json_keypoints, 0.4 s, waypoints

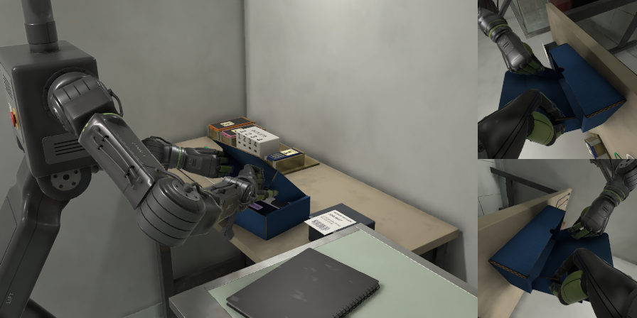R 472 -221 918, 93 6 -36, -7 100 0, 0, tips 17 36 123, 17 48 124, 7 45 63, -10 42 56, -22 42 51. L 442 -39 917, 88 31 -36, -34 94 -1, 0, tips 15 -36 123, 24 -49 125, 6 -49 120, -10 -43 56, -22 -42 51. Base. Camera -165 -1206 1495, 45 81 -38, 87 -50 -3
{"right": {"points": [360.3, -228.3, 961.2, 472.9, -230.6, 918.4, 471.5, -210.6, 918.3], "thumb": [16.7, 36.1, 123.2], "index": [17.4, 48.4, 123.7], "middle": [6.6, 45.2, 62.6], "ring": [-10.4, 42.3, 55.9], "little": [-22.1, 42.2, 50.8]}, "left": {"points": [336.2, -76.2, 960.1, 438.6, -29.7, 917.0, 445.3, -48.5, 917.3], "thumb": [15.1, -35.7, 123.5], "index": [23.7, -48.6, 125.2], "middle": [5.5, -49.4, 120.3], "ring": [-9.8, -42.9, 56.1], "little": [-21.8, -41.7, 50.9]}, "base": [0.0, 0.0, 0.000]}

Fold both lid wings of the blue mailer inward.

{"right": {"points": [350.4, -229.4, 934.4, 464.9, -231.8, 897.2, 463.5, -211.8, 897.1], "thumb": [18.5, 58.9, 114.0], "index": [21.3, 27.7, 111.6], "middle": [6.6, 44.3, 63.1], "ring": [-10.6, 42.6, 55.8], "little": [-21.7, 42.2, 50.7]}, "left": {"points": [326.7, -81.0, 931.6, 431.0, -33.4, 894.5, 437.7, -52.3, 894.5], "thumb": [15.1, -34.3, 123.6], "index": [23.8, -49.6, 125.2], "middle": [5.5, -50.3, 120.2], "ring": [-10.0, -43.1, 56.1], "little": [-21.5, -41.7, 50.8]}, "base": [0.0, 0.1, 0.000]}
